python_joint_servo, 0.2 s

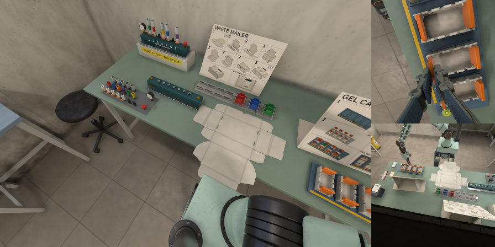R joints 82 51 34 88 -34 52 -124, 317 -475 85, -1 1 -100, 100 -4 -1, 7. Torso joints 402. Base. Camera -21 168 703, 45 25 -86, 48 -88 0
arm.servo_j([1.424, 0.896, 0.601, 1.533, -0.593, 0.912, -2.157])
arm.gripper.move(0.007)
torso.move(0.402)
base.move(0.000, 0.000, 0.000)

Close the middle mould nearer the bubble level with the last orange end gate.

arm.servo_j([1.418, 0.914, 0.589, 1.528, -0.599, 0.897, -2.147])
arm.gripper.move(0.000)
